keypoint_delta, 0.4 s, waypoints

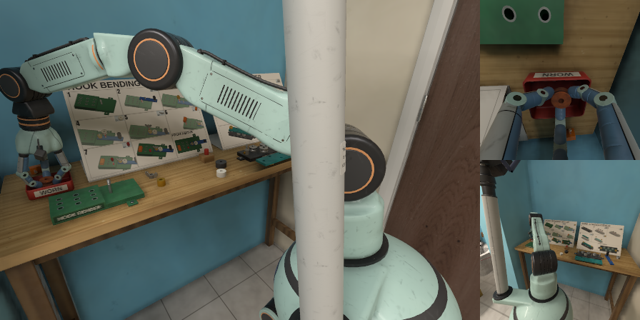R -508 330 585, -13 99 4, -98 -12 -13, 26, tips 0 -19 146, 19 12 146, -19 11 146. Base. Camera 364, 1 41 91, 100 -2 0

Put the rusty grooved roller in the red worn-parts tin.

R499515500488497499517501503t500512494i482491491m517492491 B500500500
